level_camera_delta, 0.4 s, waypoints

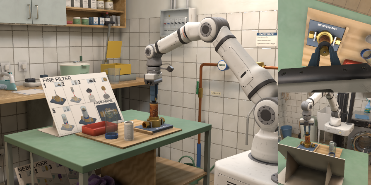R 72 275 1675, 1 100 0, -41 1 -91, 24. Camera 441, 0 15 99, 100 0 0

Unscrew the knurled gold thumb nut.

R500501500500450500476
